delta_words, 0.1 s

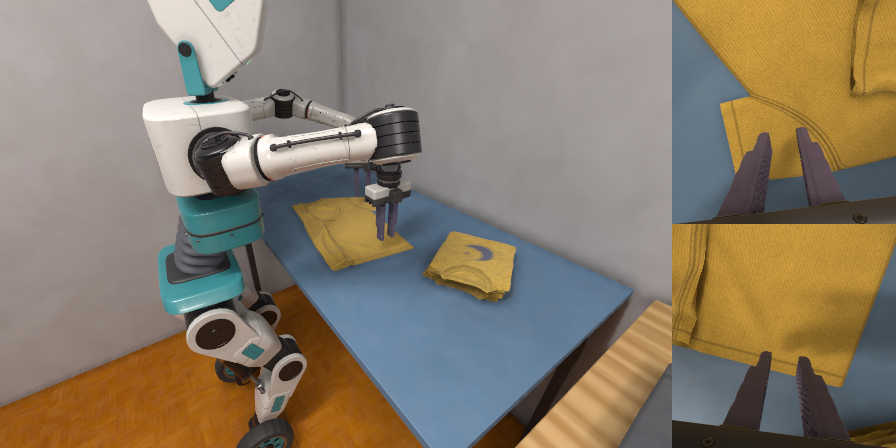R 135 493 788, 0 100 0, 87 0 49, 28. L 87 496 1104, 1 99 11, -100 0 7, 28. Base. Camera 555, -2 50 87, 100 4 0

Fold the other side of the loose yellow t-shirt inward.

R right 25 down 3 away 7 cw 1 L right 19 down 2 away 5 tipaway 3 cw 1 B500500500
